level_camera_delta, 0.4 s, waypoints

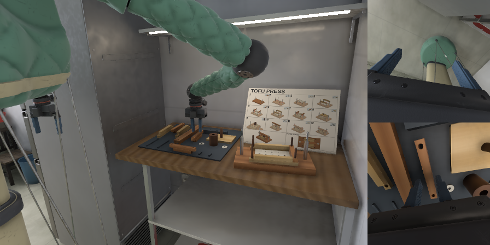R 50 401 1205, 0 100 0, 91 0 -41, 30. L -622 300 989, 0 100 0, 96 0 -26, 110. Base. Camera 1265, -2 28 96, 100 5 0

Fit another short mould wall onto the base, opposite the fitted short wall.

R518518538500501500500 L500500501 B500500500
